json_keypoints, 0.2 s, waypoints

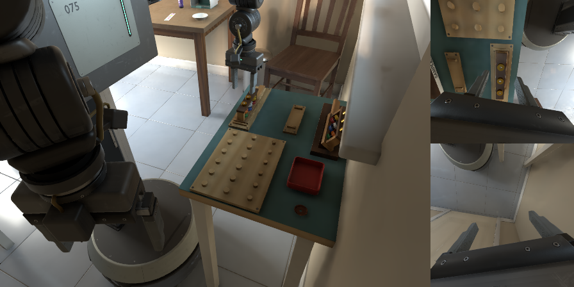R 480 -370 272, 0 0 -100, 88 47 0, 110. L 377 282 124, 0 0 -100, -99 11 0, 56. Camera 696 -455 588, -39 64 -66, 88 48 -5
{"right": {"points": [480.6, -369.9, 392.1, 422.9, -400.0, 272.1, 538.0, -339.5, 272.1]}, "left": {"points": [377.1, 282.1, 244.3, 339.6, 286.0, 124.2, 415.3, 277.5, 124.5]}}

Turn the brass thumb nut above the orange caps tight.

{"right": {"points": [480.2, -370.0, 392.5, 422.6, -400.2, 272.5, 537.6, -339.6, 272.5]}, "left": {"points": [362.1, 290.8, 282.9, 316.6, 295.7, 162.8, 408.1, 285.7, 163.0]}}
